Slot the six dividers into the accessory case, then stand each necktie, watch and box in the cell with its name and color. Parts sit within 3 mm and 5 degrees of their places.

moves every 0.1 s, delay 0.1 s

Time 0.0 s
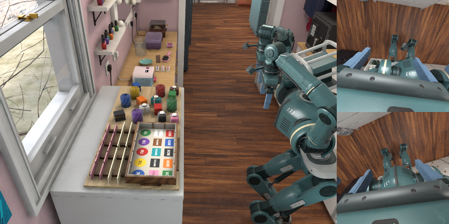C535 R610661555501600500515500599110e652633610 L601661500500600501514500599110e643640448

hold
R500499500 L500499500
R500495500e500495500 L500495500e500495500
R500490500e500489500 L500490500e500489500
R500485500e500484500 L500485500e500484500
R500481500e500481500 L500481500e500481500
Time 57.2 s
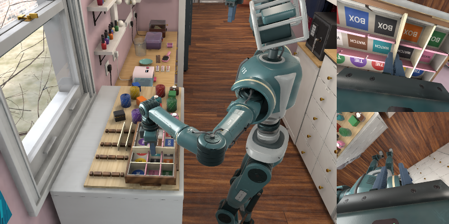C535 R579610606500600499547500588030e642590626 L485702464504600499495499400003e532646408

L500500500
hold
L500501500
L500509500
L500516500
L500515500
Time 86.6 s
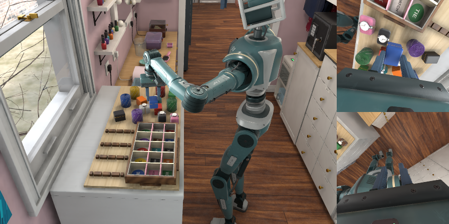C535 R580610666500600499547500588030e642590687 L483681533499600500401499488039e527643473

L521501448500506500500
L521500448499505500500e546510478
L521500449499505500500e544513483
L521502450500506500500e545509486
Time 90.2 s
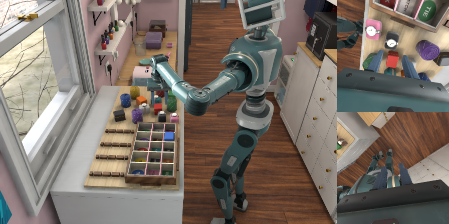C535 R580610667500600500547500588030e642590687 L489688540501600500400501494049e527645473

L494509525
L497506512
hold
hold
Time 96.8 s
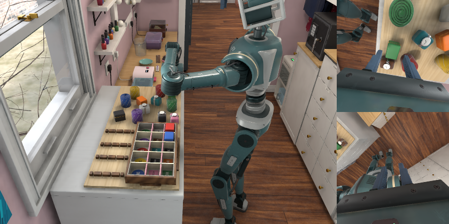C535 R580610667500600500547500588030e642590687 L505690581500600500400500508054e504643506

hold
hold
hold
hold
L500513500
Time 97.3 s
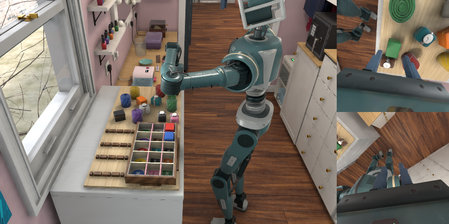C535 R580610667500600499547500588030e642590687 L505690582500600500400500508054e503643506

L500526500
L500526499
L499517499
L500509500e500500500
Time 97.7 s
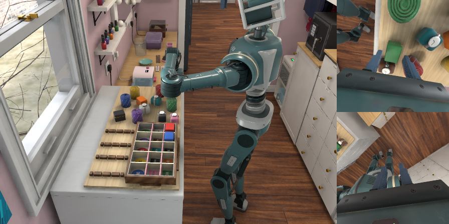C535 R579610667500600499547500588030e642590687 L505698582500600500400500508054e503646506

hold
L500501501
hold
L500500500500501500481
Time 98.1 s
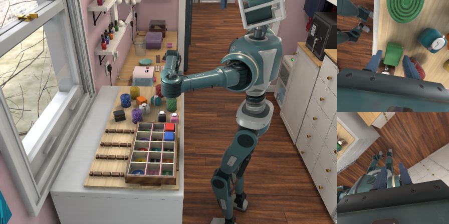C535 R580610667500600499547500588030e642590687 L505701582500600500400500509054e503646506

hold
hold
hold
hold
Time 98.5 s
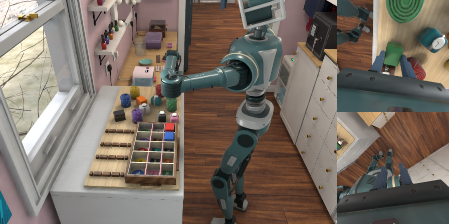C535 R580610667500600499547500588030e642590687 L505701582500600500400500509040e503646506

hold
L500492500
L500479500
L500466494
L499459482
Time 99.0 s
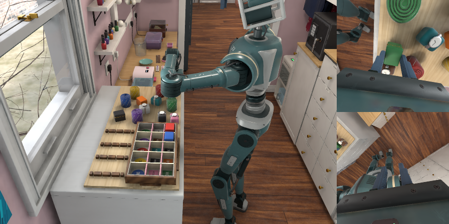C535 R579610667500600499547500588030e642590687 L505696582500600501400500509039e503645506

L499464468500499499500
L498478454
L498490446
L498497444
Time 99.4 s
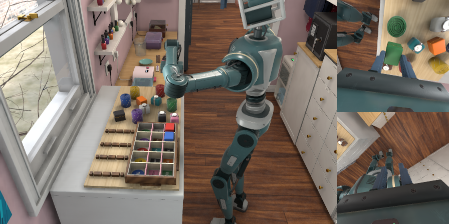C535 R580610667500600499547500588030e642590687 L505682569500600501400500508039e509641494

L499500445499500500500
L498501445499499500500
L498500444
L498500444
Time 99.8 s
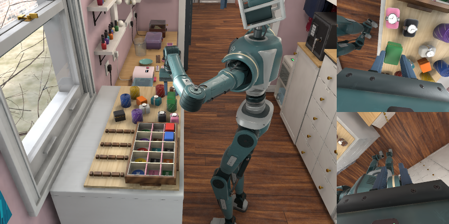C535 R580610667500600499547500588030e642590687 L504682545500600501400500508039e525643474

L498500445
L498500444e545507477
Re499501499 L498500445499499501500e542509483
L497500445e541509486
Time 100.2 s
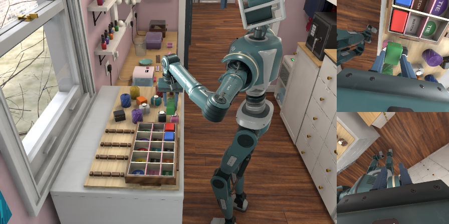C535 R580610667500600499547500588030e642590687 L503682521501600501400501508039e546646461

L497500445
L498500444e534497492
Re499500500 L498500444e533488494
L498499444e529481497
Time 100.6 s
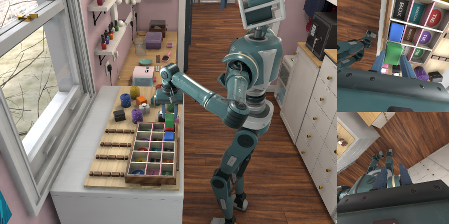C535 R580610666500600499547500588030e642590687 L501682497500600500400500507039e562647457

L497499444
L497499445500499500500
L497500445e513490500
L498500443e508487501
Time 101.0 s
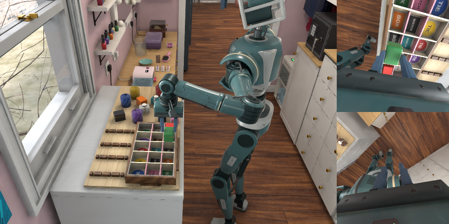C535 R580610667500600499547500588030e642590687 L500682473501600501400501506039e572642455

L498501444499500501500e501495500
L497503446
L497508454
L499514469499499500500
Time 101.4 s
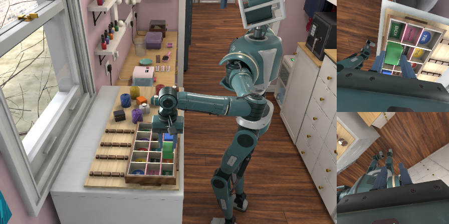C535 R580609666500600499547500588030e642590687 L499682448500600501400500505039e573639456

L499513483
hold
hold
hold
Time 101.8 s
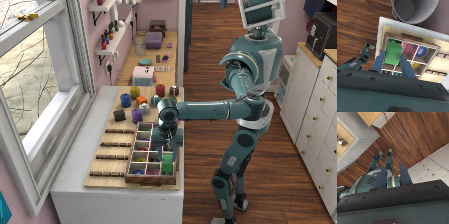C535 R580610666500600499547500588030e642590687 L499687439500600500400500504039e572639456

hold
L499510501500501499500
L499519501
L499523500
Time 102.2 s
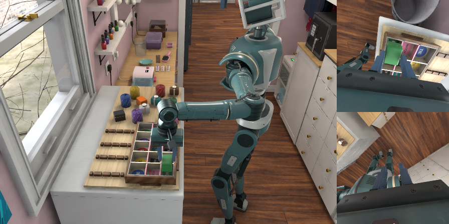C535 R580610667500600499547500588030e642590687 L499688439500600500400500505039e572639456

L500521500
L501516500
L501511500
L500506500
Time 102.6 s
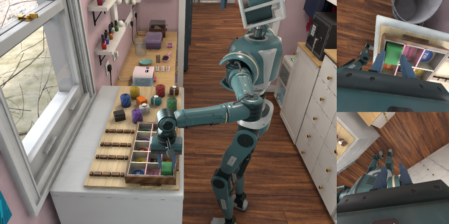C535 R580610666500600499547500588030e642590687 L499697439501600500400501505039e572640456

L500502500500500500510
L500501500500500500504
hold
L500496500e501503500
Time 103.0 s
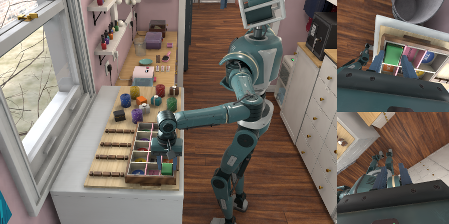C535 R580610667500600499547500588030e642590687 L499699439501600500400501505043e572640456

L499491501
L498482503500502500500
L495475508500504500500
L486479522500509500500
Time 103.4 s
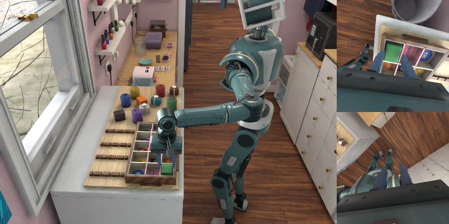C535 R580610667500600499547500588030e642590687 L498695440501600500400501506043e572640456

L476487537500513500511
L471494545500516500500e474506502
L471498546500516500500
L471500547500516500500
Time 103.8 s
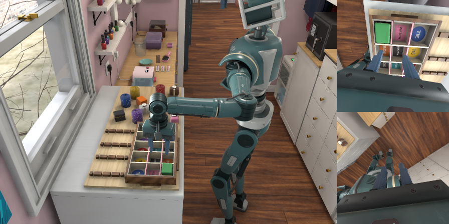C535 R580610667500600500547500588030e642590687 L490688454501600500403501524054e565640456

L471501546500516500500
L470500547500516500500
L471500546500515500500e464508513
L471500546501515500500
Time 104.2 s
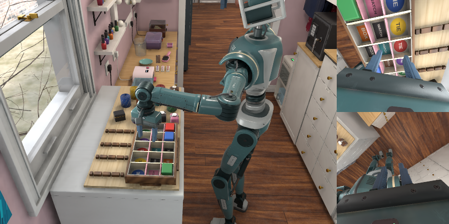C535 R580610667500600499547500588030e642590687 L477688474501600499411501546054e551642460

L471500546501516500500
L471500546500516500500
L471501547500516501500
L471501546500515501500
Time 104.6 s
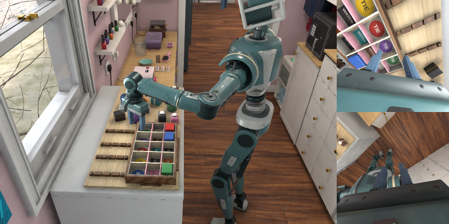C535 R580609666500600500547500588030e642590687 L465688494501600500425501566054e534645468

L470500546500516500500
L470500546500516500500
L471500546501516501500
L472501545501515501500
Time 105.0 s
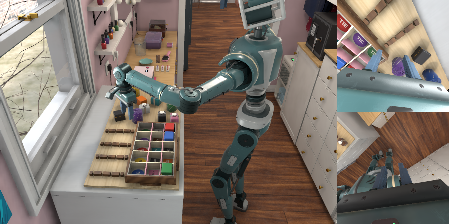C535 R580610666500600500547500588030e642590687 L452688514501600500442501582054e518648481

L472503543500514500500
L478507534500512500500
L486509523500509501500
L493506510
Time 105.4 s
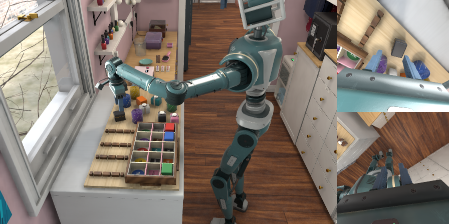C535 R579610667500600499547500588030e642590687 L441689532501600500461500592054e507649498

L498502503
L500500500500500500500
L500500500
hold
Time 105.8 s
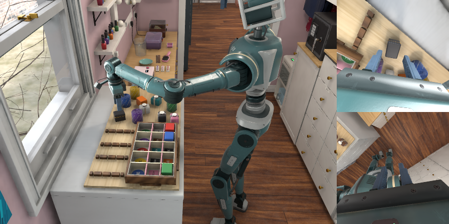C535 R580610667500600499547500588030e642590687 L440691535500600500464500593054e505649501

L500502500
L500512500e502501497
L501522500
L500523500
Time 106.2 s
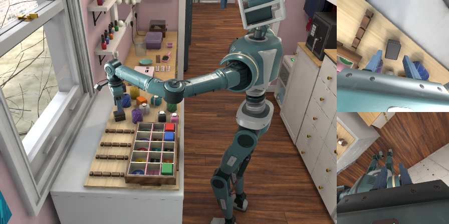C535 R580610667500600499547500588030e642590687 L440694535500600500464500593054e506650501

L500518500
L500509500
hold
L500501500
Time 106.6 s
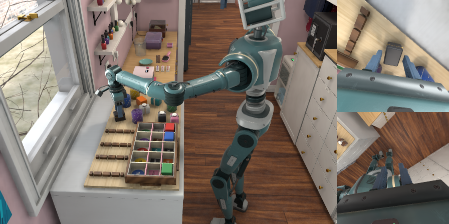C535 R580610667500600499547500588030e642590687 L440701535500600500464500593054e506652500

L500500500500500501481
hold
hold
hold
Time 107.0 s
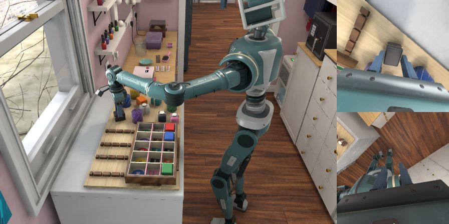C535 R580610666500600499547500588030e642590687 L440701535499600500464500593040e506652500

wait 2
L500498500
L500487500
L501474499500499500500
L507463493500493499500
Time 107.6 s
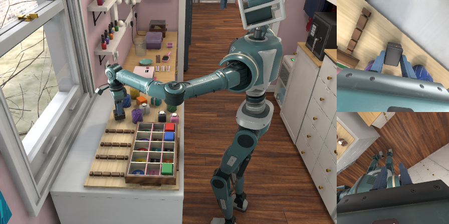C535 R579610666500600499547500588030e642590687 L440697535499600500464500593039e506651500

L514460485500487499500
L524469475500483500500
L533482467500482500500
L536493463500481499500
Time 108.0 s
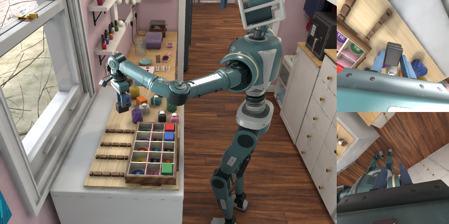C535 R579610667500600499547500588030e642590687 L447683527499600500446500584039e510647493

L537498462501481499500
L538500462501482499500
L538501462500482499500
L538501462500481499500
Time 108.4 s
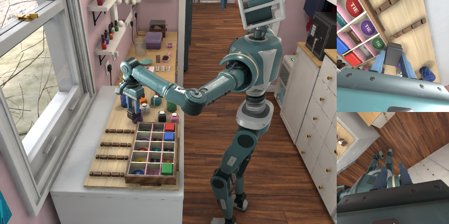C535 R579610667500600499547500588030e642590687 L463682511500600501425499567039e524646475

L537500462500481500500
L537500462500482500500
L537500462500482499500
L537500462500482499500e546495483
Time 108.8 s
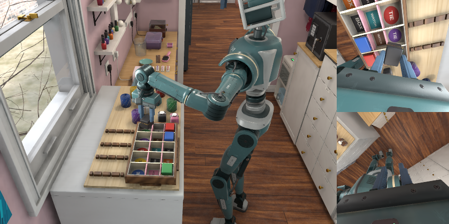C535 R580610667500600499547500588030e642590687 L479682494499600500410499543039e543644463

L537501462500482500500e546497487
L536503463500482500500e547496490
L534506466500483499500e542496494
L525511475500486499500e531498497
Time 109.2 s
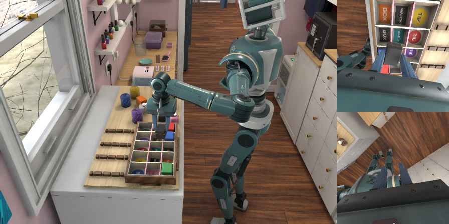C535 R580609666500600499547500588030e642590687 L495683478499600500402499518039e564641456

L515514485500490499500
L506509493500495500500
hold
L500500500
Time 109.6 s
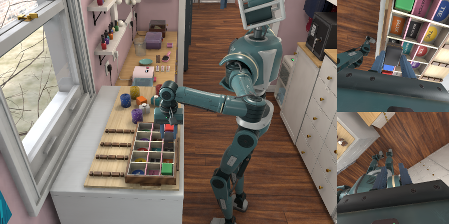C535 R579610666500600499547500588030e642590687 L500687472500600501400500505039e574641456

hold
L499502500
L499510500499500500500
L499518500499500499500
L500522500
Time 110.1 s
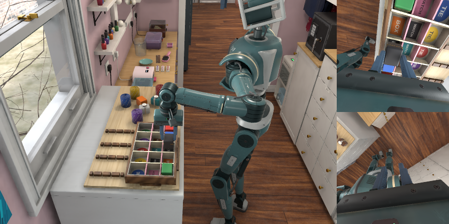C535 R580610667500600499547500588030e642590687 L500690472500600500400500505039e574641456

L500521499
L500517499
L500511500
L500506501
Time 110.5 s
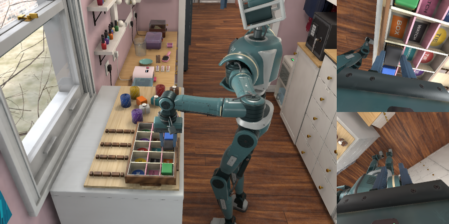C535 R580610666500600499547500588030e642590687 L500698471501600500400501505039e574640456

L500502500500500500510
L500500500500500500504
L500499500
L500496500
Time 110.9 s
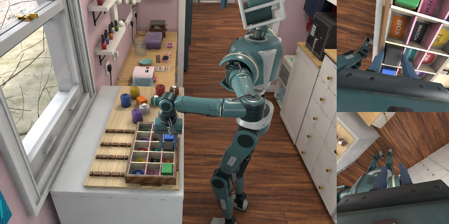C535 R580610667500600499547500588030e642590687 L500699472501600500400501505043e573640456

L500491501e500502500
L499481503500499500500e498502500
L497474508500497500500e494503500
L491477524500494500500
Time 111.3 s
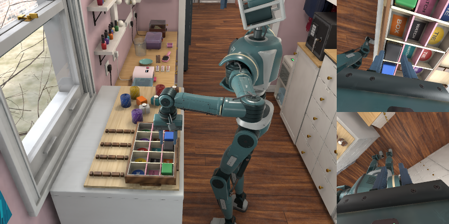C535 R580609666500600499547500588030e642590687 L500693473501600500400501504043e573641456

L484486541500491500511
L480493550500490500500
L480498552500490500500
L481500552500490500500
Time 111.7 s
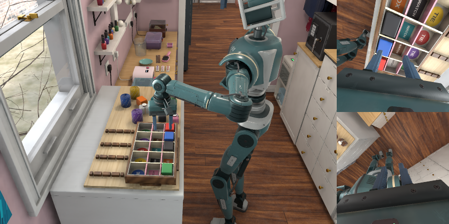C535 R579610667500600499547500588030e642590687 L493688490500600500400500491054e562641457

L481501551500489500500
L480500552500489500500
L479500552500490500500
L479501552501490500500
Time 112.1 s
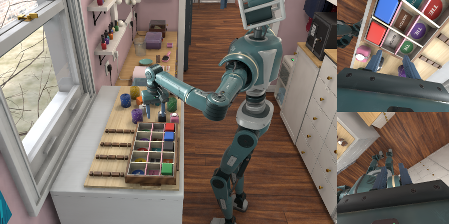C535 R580610666500600500547500588030e642590687 L485688513501600499403500476054e543644463

L480501551501489500500
L480500551500489501500
L480500551500490501500e461504535
L480500552500490500500e464500537
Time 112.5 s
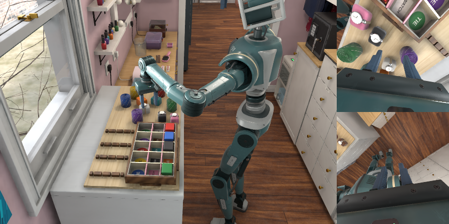C535 R580610666500600500547500588030e642590687 L476688535500600499408500461054e524648475

L480500552500490500500e466501542
L481502551500490501500
L482504548501490501500
L485506538501492500500
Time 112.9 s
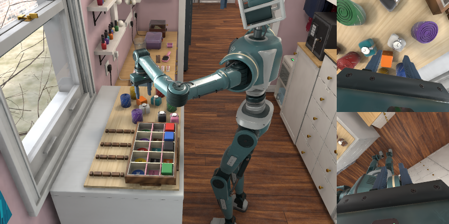C535 R579610667500600500547500588030e642590687 L468689557500600499415500447054e509648493

L490508526500494500500
L495507512
hold
L500500500
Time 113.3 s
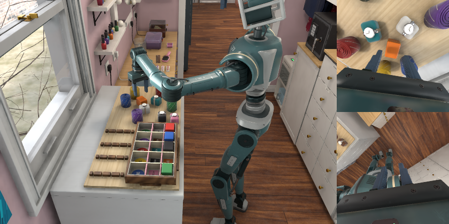C535 R579610667500600499547500588030e642590687 L464691567501600499419500441054e504650504

hold
L500502500
L501511500501500501500
L502521500
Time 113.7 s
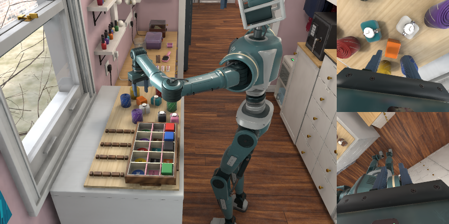C535 R580610667500600499547500588030e642590687 L465692567500600500419500441054e504650504

L501522500
L500517500
L500509500
L500504500
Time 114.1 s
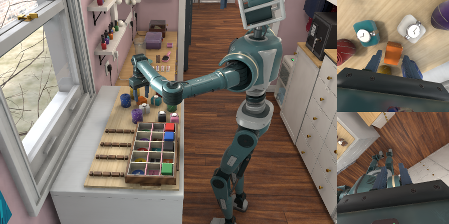C535 R579610667500600499547500588030e642590687 L465700567500600500419500441054e505653503

hold
hold
L500500500500500500481
hold
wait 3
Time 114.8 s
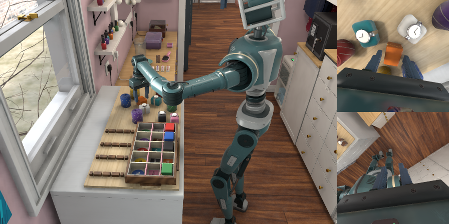C535 R580610667500600499547500588030e642590687 L465701567499600500419500441054e505653503

hold
hold
hold
L500497500
L500486500
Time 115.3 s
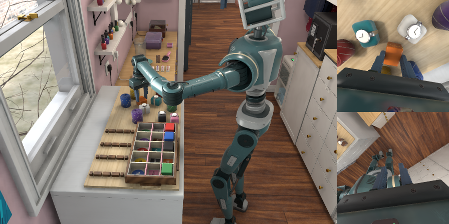C535 R580610667500600499547500588030e642590687 L465701567500600500419500441039e505653503

L501472499
L504461490500503500500
L507459478500507500500
L511471463500509500500
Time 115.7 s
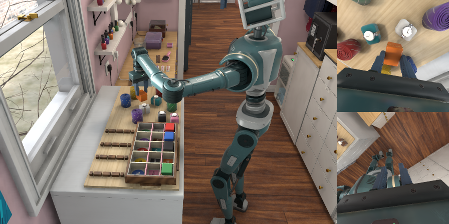C535 R579610667500600499547500588030e642590687 L466688564499600500417499444039e505650502

L515484452500509500500
L517494448500508499500
L517498448499508499500
L517501448499509500500
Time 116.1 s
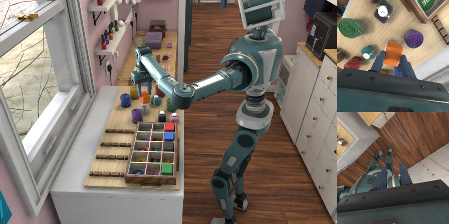C535 R580610666500600499547500588030e642590687 L472682544499600501411500455039e514647487

L517501448500509500500
L517500448500508500500
L517500447500508500500
L517500447500509500500
